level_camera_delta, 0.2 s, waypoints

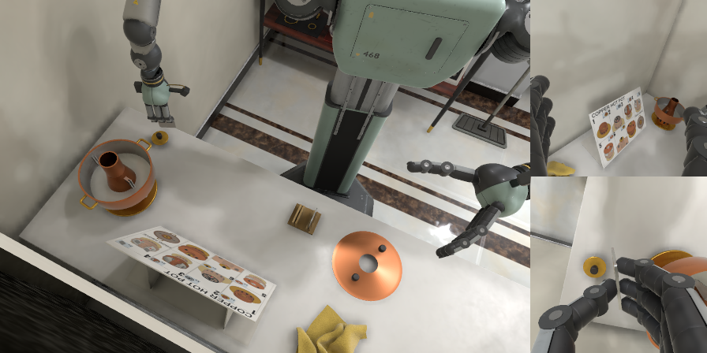R -277 983 702, 0 100 -9, -5 -9 -99, 0, tips 0 -9 145, 23 6 147, 0 7 146, -23 7 146. L 303 595 248, -96 18 -23, -25 -13 96, 126, tips 0 76 145, 23 -74 147, 0 -74 147, -23 -74 147. Base. Camera 1210, 3 89 45, 100 -3 0

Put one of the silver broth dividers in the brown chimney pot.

R450491489500513500500t500511494i500493497m500494498r500495498 L500500500 B500500500
